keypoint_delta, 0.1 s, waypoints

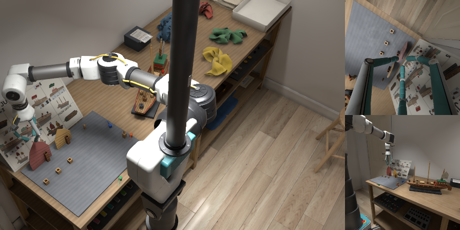R -523 1322 991, -1 100 1, -81 -1 59, 25, tips 0 -19 199, 16 10 200, -16 10 200. Base. Camera 1524, 3 76 65, 100 -5 0

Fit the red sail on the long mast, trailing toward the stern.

R500530499496500504504500500t500501500i500500500m500500500 B500499500
